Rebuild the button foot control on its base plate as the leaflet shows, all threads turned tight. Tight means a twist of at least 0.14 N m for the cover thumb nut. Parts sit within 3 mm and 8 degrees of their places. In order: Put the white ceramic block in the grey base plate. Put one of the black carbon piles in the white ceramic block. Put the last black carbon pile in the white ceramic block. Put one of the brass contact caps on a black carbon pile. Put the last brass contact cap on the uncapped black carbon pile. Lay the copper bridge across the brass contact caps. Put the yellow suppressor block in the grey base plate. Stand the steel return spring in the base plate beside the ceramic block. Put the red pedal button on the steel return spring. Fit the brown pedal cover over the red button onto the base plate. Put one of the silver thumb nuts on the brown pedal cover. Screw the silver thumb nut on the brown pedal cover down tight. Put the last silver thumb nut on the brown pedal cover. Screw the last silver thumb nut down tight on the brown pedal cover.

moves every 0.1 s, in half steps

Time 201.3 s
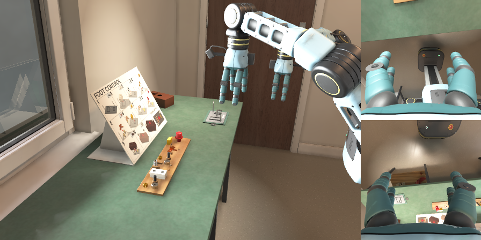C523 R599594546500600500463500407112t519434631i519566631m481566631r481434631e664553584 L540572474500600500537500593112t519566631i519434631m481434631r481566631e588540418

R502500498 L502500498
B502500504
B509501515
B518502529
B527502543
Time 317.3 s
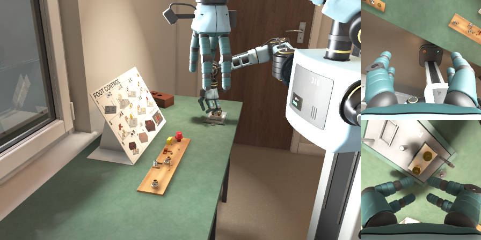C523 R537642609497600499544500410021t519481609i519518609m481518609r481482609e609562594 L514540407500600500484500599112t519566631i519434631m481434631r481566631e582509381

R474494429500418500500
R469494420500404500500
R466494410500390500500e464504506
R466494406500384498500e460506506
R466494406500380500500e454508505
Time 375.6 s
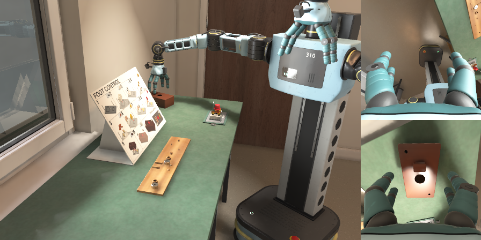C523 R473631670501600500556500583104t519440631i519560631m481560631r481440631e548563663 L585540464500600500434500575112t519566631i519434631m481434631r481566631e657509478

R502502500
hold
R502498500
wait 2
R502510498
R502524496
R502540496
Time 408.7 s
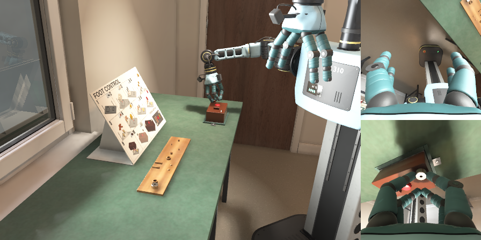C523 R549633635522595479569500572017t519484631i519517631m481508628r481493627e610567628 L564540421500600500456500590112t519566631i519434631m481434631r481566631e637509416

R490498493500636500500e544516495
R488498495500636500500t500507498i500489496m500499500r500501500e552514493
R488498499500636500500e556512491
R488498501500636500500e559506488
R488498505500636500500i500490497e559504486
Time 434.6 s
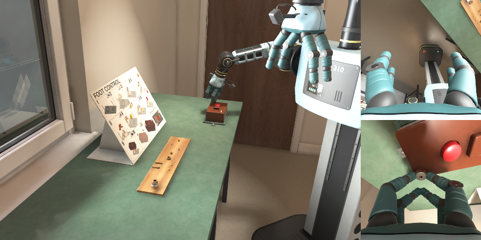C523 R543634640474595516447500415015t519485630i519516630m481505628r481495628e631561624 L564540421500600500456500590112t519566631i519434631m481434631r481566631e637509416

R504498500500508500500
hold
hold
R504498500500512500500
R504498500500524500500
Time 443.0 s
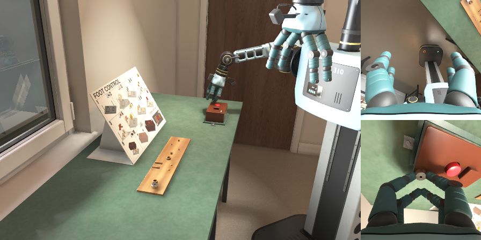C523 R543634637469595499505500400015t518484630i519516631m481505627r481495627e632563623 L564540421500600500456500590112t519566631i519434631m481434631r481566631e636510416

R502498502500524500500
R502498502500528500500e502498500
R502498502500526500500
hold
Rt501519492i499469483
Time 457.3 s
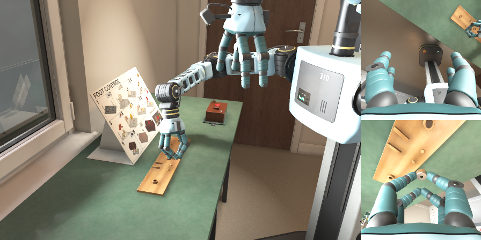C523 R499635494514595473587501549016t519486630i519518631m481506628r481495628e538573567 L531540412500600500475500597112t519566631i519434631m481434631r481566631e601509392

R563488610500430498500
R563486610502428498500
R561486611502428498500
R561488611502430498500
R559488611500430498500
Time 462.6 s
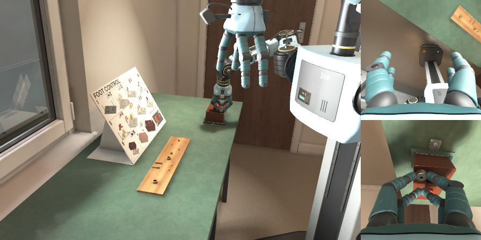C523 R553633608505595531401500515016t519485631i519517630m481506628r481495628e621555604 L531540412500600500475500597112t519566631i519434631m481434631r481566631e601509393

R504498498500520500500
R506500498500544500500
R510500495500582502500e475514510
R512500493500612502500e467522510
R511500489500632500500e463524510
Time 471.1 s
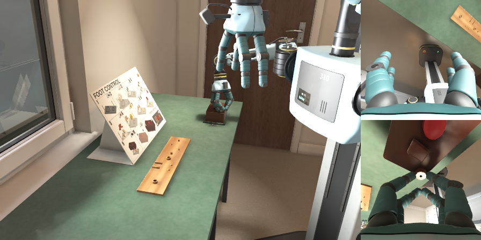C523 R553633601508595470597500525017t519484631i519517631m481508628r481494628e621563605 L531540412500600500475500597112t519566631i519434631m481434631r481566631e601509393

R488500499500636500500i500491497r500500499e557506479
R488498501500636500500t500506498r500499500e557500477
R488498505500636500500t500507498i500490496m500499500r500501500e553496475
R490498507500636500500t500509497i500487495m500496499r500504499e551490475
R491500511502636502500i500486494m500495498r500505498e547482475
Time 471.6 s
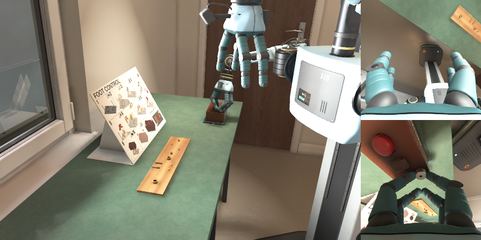C523 R549633602479595478571499430017t518484631i519517631m481508628r481494628e633563600 L531540412500600500475500597112t519566631i519434631m481434631r481566631e601509393

R495500510502636502500i500486495e537482478
R497498512500636502500i500487495m500497499r500503499e527480482
R499498514500636500500e515484491
R503498514500634500500t500508498i500489496m500498500r500502500e504490498
R505498514500636500500m500499499r500501499e492500506
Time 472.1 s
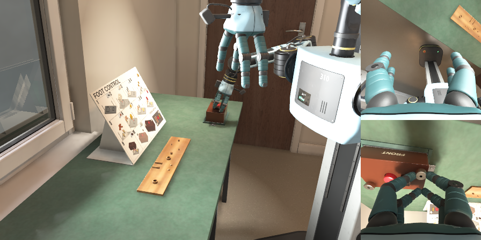C523 R548633606471595507477501403017t518484631i519517631m481508628r481494628e638559597 L531540412500600500475500597112t519566631i519434631m481434631r481566631e601509393

R507498512500632502500t500505498i500492497m500499499r500501499e483506513
R507498510500610502500t500502499i500497499m500500499r500500499e479512513 Le500498498
R506498506500582502500t500499500i500501500m500501500r500499500
R506498502500548502500t500497500i500503500m500503500r500497500
R504498500500520500500t500495500i500505500m500505501r500495501
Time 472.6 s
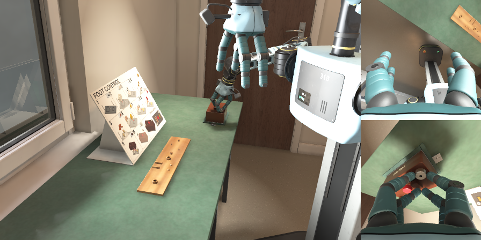C523 R549633608481595524422500438021t518481631i519519631m481509628r481492628e634561599 L531540412500600500475500597112t519566631i519434631m481434631r481566631e601509393

R502494498500488500500t500494500i500506500m500510502r500488502
R500488496500458500500i500503501m500510503r500488503
R498486492500422500500t500499500i500501500m500509502r500489502e527488484
R495486488500392500500r500493502e523484485
R495490486500372500500m500504501e521492487
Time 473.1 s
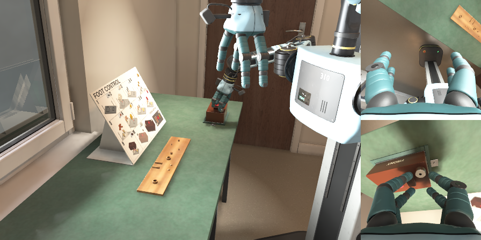C523 R548631606472595512460500409029t518477631i519522631m481521630r481479631e637559597 L531540412500600500475500597112t519566631i519434631m481434631r481566631e601509393

R497494486500366502500e510496493
R501496484500364502500e500510500
R503496484500362502500e487516509
R507498486500362502500e475522516
R509498487500362500500e465520522
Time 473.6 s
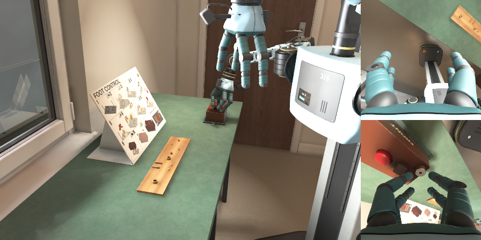C523 R549630603475595482558500418029t518478631i519522631m481522631r481478631e636561598 L531540412500600500475500597112t519566631i519434631m481434631r481566631e601509393

R513498489500364500500e455516525
R515498489500364500500e450510527
R516500493500364500500e445506525
R516498497500362500500e445504523
R516498499500362500500
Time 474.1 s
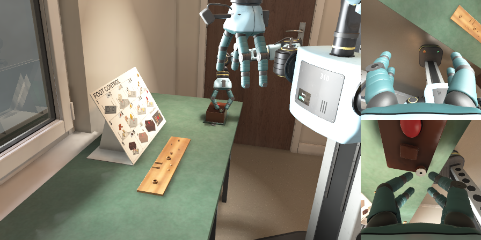C523 R552630601503595469600500508029t518478631i519522631m481522631r481478631e626563603 L531540412500600500475500597112t519566631i519434631m481434631r481566631e601509393

R516498503500362500500
R516498505500364500500e453490515
R515498509500364500500e459496513
R513498511500364500500e464498508
R509498513500364500500e472492506
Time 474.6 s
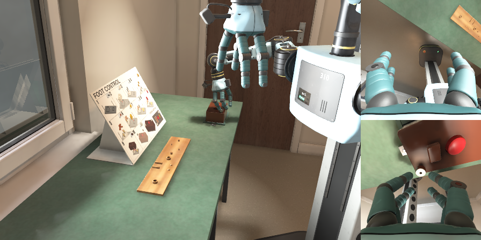C523 R555630603528595487544500590029t518478631i519522631m481522631r481478631e616562606 L531540412500600500475500597112t519566631i519434631m481434631r481566631e601509393

R507500512500364500500e480488503
R503498514500364500500e488486501
R499498514500364500500e502490500
R497498514500364500500e514488497
R493498510500366500500e520482495
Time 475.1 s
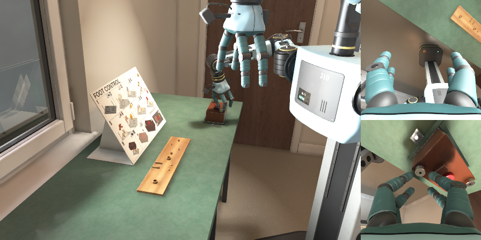C523 R555630607525595517445500583029t518478631i519522631m481522631r481478631e614559606 L531540412500600500475500597112t519566631i519434631m481434631r481566631e601509393

R492500508500364500500e527482490
R490504507500364500500e539482488
R488508505500368500500e543482485
R490510503500392500500e533482486
R492510500500420500500t500505500i500496500m500495500r500505500e525486490
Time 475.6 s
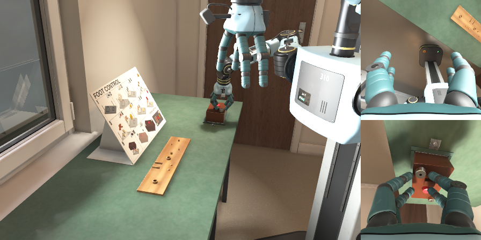C523 R552632609501595531400500504029t518478631i519522631m481522631r481478631e622555604 L531540412500600500475500597112t519566631i519434631m481434631r481566631e601509393

R496506498500456500500e518494495
Rt500505500i500496500m500495500r500505500
Rt500504500i500496500m500496500r500504500
Rt500502499i500498499m500498499r500502499
Rt500506498i500492498m500492497r500508497
Rt500510496i500486494m500486494r500514494
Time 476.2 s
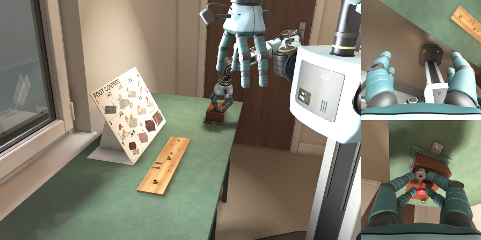C523 R552633609497595531400500491019t518482631i519518631m481515630r481485630e624554603 L531540412500600500475500597112t519566631i519434631m481434631r481566631e601509393

Rt500513495i500482493m500483493r500517493
R502498500500504500500
R504498498500520500500t500513495i500482493r500509496
R508498498500542500500i500483493
R512498497500576500500e473512512
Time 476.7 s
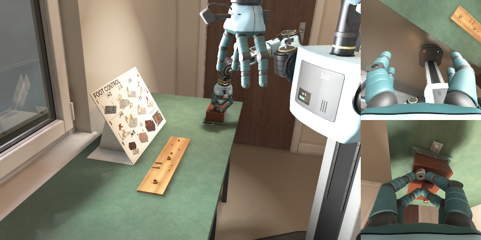C523 R552633609501595531400500501016t518484630i519516630m481506627r481494627e623554604 L531540412500600500475500597112t519566631i519434631m481434631r481566631e601509393

R514498495500608500500r500508497e463520514
R516498493500628500500e459524515
R513498489502634500500e461524512 Le498504502
R511498487502636500500t501511496i500484494m500494497r500506497e464520508
R509498485502636500500i500485494e474518506
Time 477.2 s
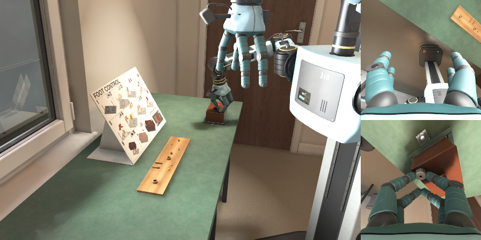C523 R555633607525595519440500580016t518484630i519516630m481506627r481495627e615559606 L531540412500600500475500597112t519566631i519434631m481434631r481566631e601509393

R507498484500636500500m500495498e486518505
R505498484500636500500t500510497i500486495r500505498e496516502
R501498484500636500500e506512502
R497500484500636500500r500504498e516510499
R495498486500634500500t500509497i500486495m500496498e526510494
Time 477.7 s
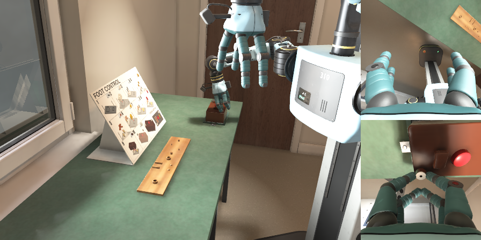C523 R556633603529595488538500593016t518484631i519517630m481507627r481494628e614562607 L531540412500600500475500597112t519566631i519434631m481434631r481566631e601509392

R493498486500634500500t500508497i500488495m500497499r500503498e534510492
R491498491500636500500i500488496m500498500r500502499e539506490
R490500493500636500500t500507498i500489497m500499500r500501500e547508485
R488498495500636500500e551504483
R488498497500636500500i500490496e555504479
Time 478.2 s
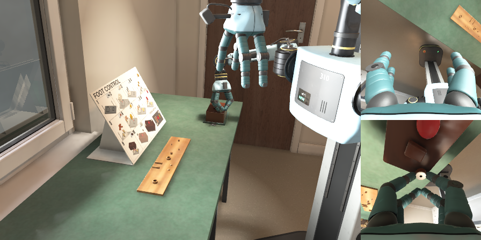C523 R552633601505595469599500515017t518484631i519517631m481507628r481493628e623564604 L531540412500600500475500597112t519566631i519434631m481434631r481566631e601509393

R488500501500636500500i500490496r500501499e555500477
R488500505500636500500t500506498i500492497m500501500r500500499e555498475
R488500507500636500500r500499500e551490475
R491498509500636500500t501505498e545490477
R495498510500636500500t501506498m500499500e539484478
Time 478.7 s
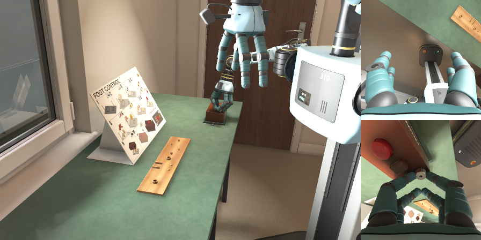C523 R549633602477595481564500423017t518484631i519517630m481508628r481493628e635563599 L531540412500600500475500597112t519566631i519434631m481434631r481566631e601509393

R497498512500636502500t501507498i500490497r500502500e527480482
R499498514500636502500t500508497i500489496m500497499r500503499e515482491 Le500498500
R503498514500636502500e502488498
R505500514498636502500e488498507
R509500511500632502500t500505498i500492497m500499499r500501499e481512513 Le500500498
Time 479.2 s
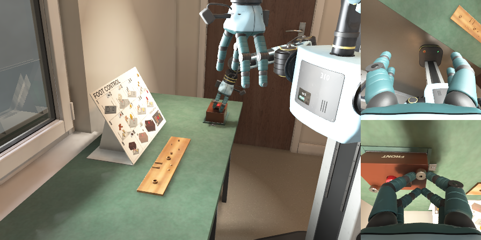C523 R548633606471595510467500405017t518484631i519517630m481507628r481493628e638560597 L531540412500600500475500597112t519566631i519434631m481434631r481566631e601509393

R509498509500610502500t500502500i500497500m500499500r500501500
R506498506500582500500t500499500i500501500m500501500r500499500
R504498504500548500500t500497500i500503500m500504500r500497500
R504498502500520500500t500495500i500505500m500506501r500494501
R502494498500488500500t500494500i500507500m500511502r500489502
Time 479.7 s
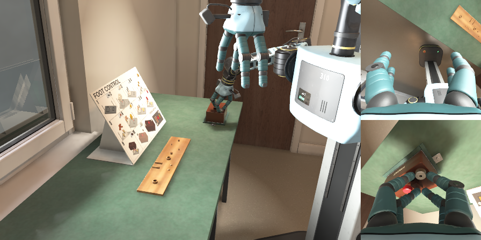C523 R549633608481595525421500438022t518481631i519519631m481510628r481491628e634562599 L531540412500600500475500597112t519566631i519434631m481434631r481566631e601509393

R500488494500460500500t500497500i500503500m500510502r500488502
R497486490500422500500m500509502r500490502e525488484
R495486488500392500500e529490482
R497490486500372500500m500504501r500496501e519490487
R497492486500366500500e510498493 Le500498500
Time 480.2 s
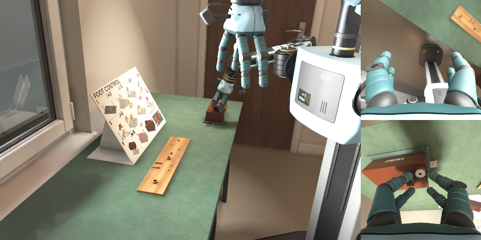C523 R548631606471595510469500405029t518477631i519522631m481521631r481479631e638560597 L531540412500600500475500597112t519566631i519434631m481434631r481566631e601510393

R501496486500364502500e500506500
R503498486498362502500e487516509
R507498486498362502500e475520518
R509498485500362500500e465518522
R513500487500362502500e455514525
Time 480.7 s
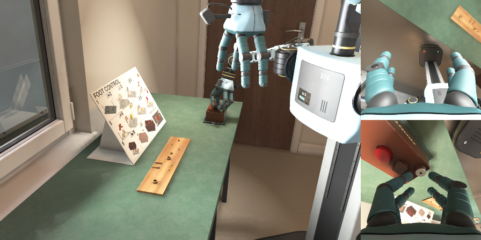C523 R549630602477595479566500425029t518477631i519522631m481522631r481478631e635562599 L531540412500600500475500597112t519566631i519434631m481434631r481566631e601509393

R515498491500362500500e448508527
R516498493500364500500e447502525
R516498497500364500500e443498525
R516498499500364502500e443498519
R516498503500364500500e447494519
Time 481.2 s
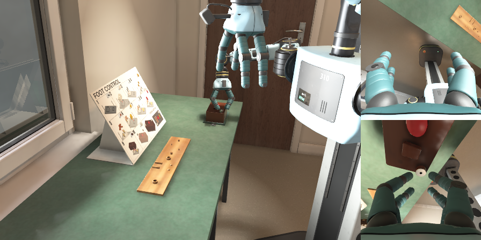C523 R553631601506595469598500518029t518477631i519522631m481522631r481478631e623563604 L531540412500600500475500597112t519566631i519434631m481434631r481566631e601509393

R516498505500364500500e451494515
R515498509500364500500e457494513
R513498511500364500500e464492508
R509498513500364500500e472492508
R507498514500364500500e482490503
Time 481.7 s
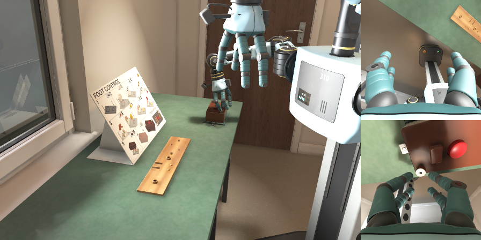C523 R556630604529595489534500594029t518477631i519522631m481522631r481478631e615562606 L531540412500600500475500597112t519566631i519434631m481434631r481566631e601509393

R503498514500364500500e494488502
R501500512500364500500e502488500 Le498504502
R497498512500364500500e514486497
R493498510500364500500e522484495
R491498511500364500500e532480492
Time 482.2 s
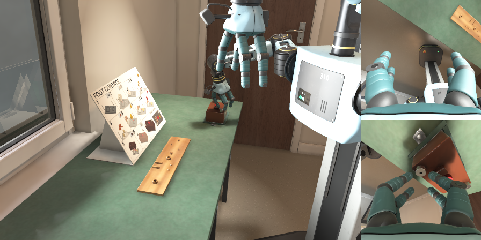C523 R555630607524595520437500577029t518477631i519522631m481522631r481478631e615559606 L531540412500600500475500597112t519566631i519434631m481434631r481566631e601509393

R488504507500364500500e535480488
R488508505500368500500e541480485
R490512501500390500500e535484486
R492510500500420500500t500505500i500496500m500495500r500505500e531486490
R498508498500456500500
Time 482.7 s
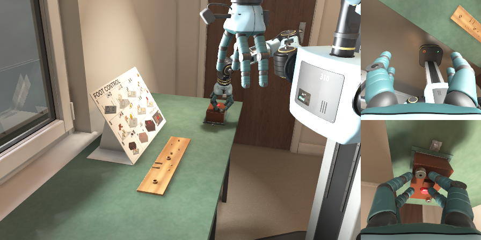C523 R552632609500595531400500499028t518478631i519522631m481522631r481478631e623555604 L531540412500600500475500597112t519566631i519434631m481434631r481566631e601509393

Ri500496500
Rt500504500i500496500m500495500r500504500
Rt500501500i500499500m500499500r500501500
Rt500505498i500492497m500492497r500508497
Rt500510496i500485494m500486494r500514494
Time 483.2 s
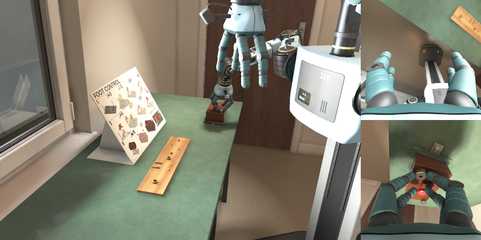C523 R552633609497595531400500491018t518483631i519517630m481514630r481486630e624554603 L531540412500600500475500597112t519566631i519434631m481434631r481566631e601509393

Rt500513495i500481492m500482492r500518492
R502498500500504500500i500483493m500487494r500513494
R504498500500520500500i500482493r500509497
R506498500500542500500r500508497
R510498497500578500500m500492497e469516512
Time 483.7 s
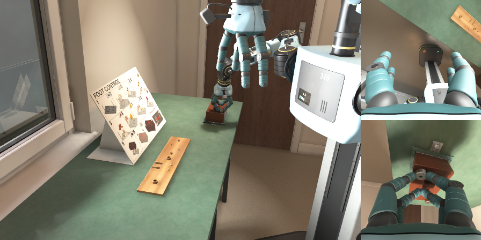C523 R552633609502595531400500506016t518484630i519516630m481506627r481494627e623555604 L531540412500600500475500597112t519566631i519434631m481434631r481566631e601509393

R514498495500608500500e461522514
R516498493500628500500e461524514
R513498491502634500500i500484494m500493497r500506497e463522512
R511498487502636500500t501511496m500494497e464520508
R509498485502636500500i500485494r500505497e474518506
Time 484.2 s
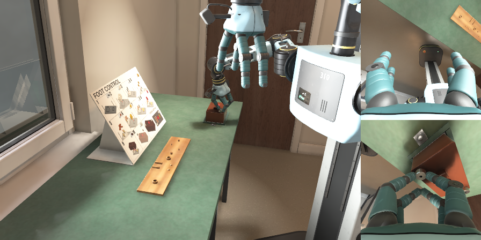C523 R555633607527595516448500586016t518484630i519516630m481506627r481494627e614559606 L531540412500600500475500597112t519566631i519434631m481434631r481566631e601509392

R507498484500636500500t501510497m500495498r500505498e486514503
R505498484500636500500t500510497e498516502
R501498484500636500500i500485495m500496498r500505498e508514500
R499498484502636500500t500509497i500486495r500504498e518512497
R495498486502636500500t500508497i500487496m500497499r500503499e526510494
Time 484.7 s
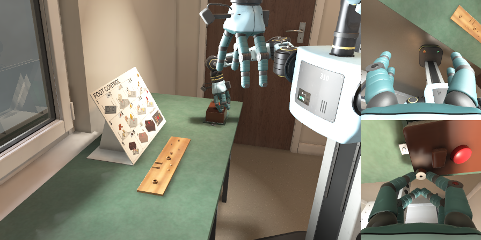C523 R555633603527595485547500588016t519484631i519517631m481506627r481494627e614563607 L531540412500600500475500597112t519566631i519434631m481434631r481566631e601509393

R493498486500636500500i500488496m500498499r500502499e532510492
R491498491500636500500t500507498i500489496m500499500r500501500e539508490
R490498493500636500500t500506498e547510485
R488498495500634500500i500490497m500499500r500501500e551506483
R488498497500636500500m500500499r500500499e555506479
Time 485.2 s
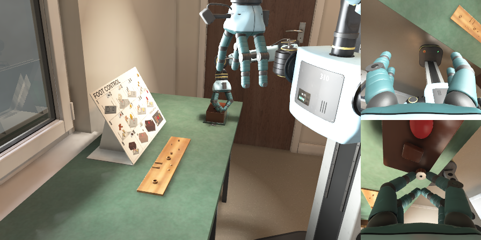C523 R552633601502595469600500505017t519484631i519517631m481507628r481493628e623564604 L531540412500600500475500597112t519566631i519434631m481434631r481566631e601509393

R488500501500636500500t500506498i500491497m500501500r500499500e555500477
R488498505500636500500t500505498i500492497e555496475
R490498507500636500500t500506498i501491497e554492473
R491498509500636500500t500507498i501490497m500499500r500502500e545488475
R493498510500636500500i501489496m500497499r500503499e535484480
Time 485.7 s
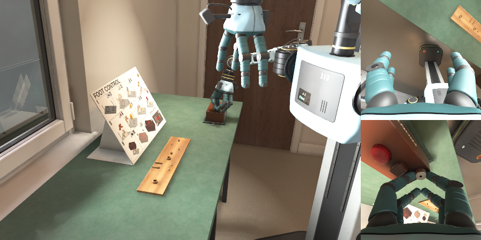C523 R549633603475595483556500417017t518484631i519517631m481508628r481492628e635563599 L531540412500600500475500597112t519566631i519434631m481434631r481566631e601509393

R497498512500636502500t500508498i501488496e523464485
R499498514502636502500i501489496e506452494
R503498514500636502500t500507497i501490496m500499499r500501499e494462500
R505500512500636500500t500506498i501491497m500501500r500499500e485488509
R507500512498632502500t500504498i501494498e481510511
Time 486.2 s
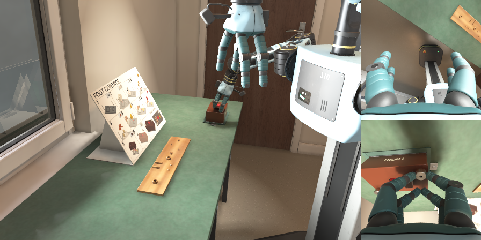C523 R548633607473595513458500409017t518484631i519517631m481508628r481492628e637557597 L531540412500600500475500597112t519566631i519434631m481434631r481566631e601509392

R507498510500610502500t500502499i500498499e481518513
R506498506500582502500t500499500i500501500e481514511
R504498504500548500500t500497500i500504500m500503500r500497500 Le500498500
R504498500500520500500t500495500i500505500m500505500r500495500
R502492498500486500500t500494500i500507500m500510502r500490502e506500496
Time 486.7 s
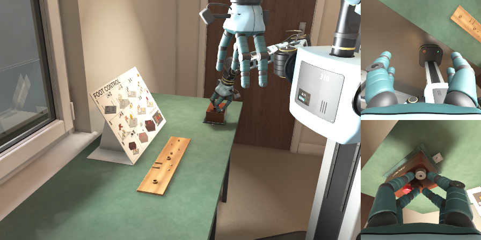C523 R549633608481595524422500438025t518480631i519521631m481511628r481489628e633558600 L531540412500600500475500597112t519566631i519434631m481434631r481566631e601510393

R500488494500458500500t500496500i500503500m500511502r500489502
R498484492500418500500t500499500m500509502r500491502
R495486488500386500500m500506502r500494502e523482485
R497490486500366500500m500504501r500496501e521490487
R499494484500360502500e512504493
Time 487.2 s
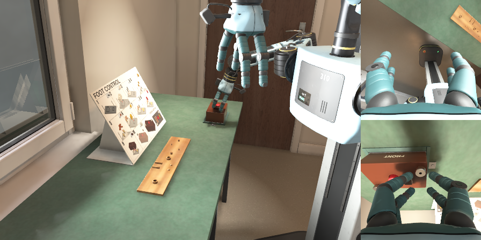C523 R548631605470595505482500402030t518477631i519523631m481521631r481479631e637556597 L531540412500600500475500597112t519566631i519434631m481434631r481566631e601509393

R503498484500358502500e498516502
R503498484500356502500e487524511
R507498486500356500500e471524520
R511498487500356500500e457522525
R513498489500356500500e450514527
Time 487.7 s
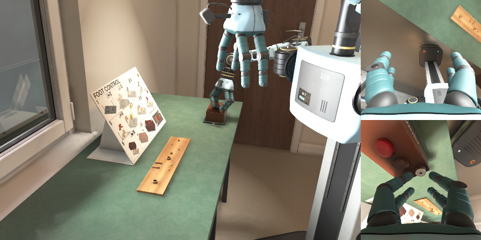C523 R549631602479595478571500430030t518477631i519523631m481522631r481478631e634560599 L531540412500600500475500597112t519566631i519434631m481434631r481566631e601509393

R515500491500356502500e444512527
R518498495500358502500e443508525
R518498497500358500500e441504524
R518498501500358500500e443498519
R516498505500358500500e445494517
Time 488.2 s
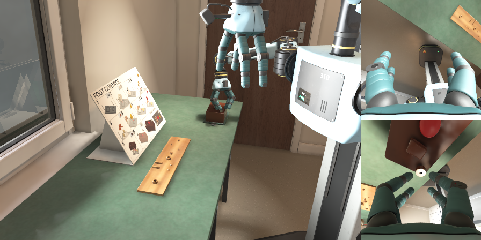C523 R554631601512595472592500540030t518477631i519523631m481522631r481478631e622562604 L531540412500600500475500597112t519566631i519434631m481434631r481566631e601509393

R514498507500358500500e453490513
R513498511500358500500e459494511
R511498511500356500500e468494508
R507498514500356500500e478490505 Le500498500
R503498514500358500500e490490503
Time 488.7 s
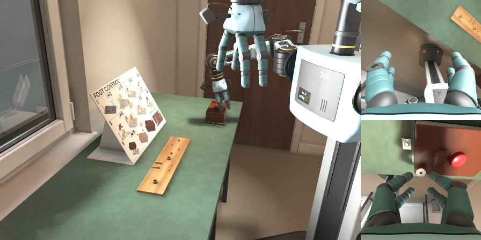C523 R556631605531595498507500600030t518477631i519523631m481522631r481478631e614560607 L531540412500600500475500597112t519566631i519434631m481434631r481566631e601509392

R499498514500358500500e502488500
R495496514500358500500e512486497
R495500512500358500500e524482495
R493504510500358500500e529480490 Le498506504
R490508507500362500500e537478488
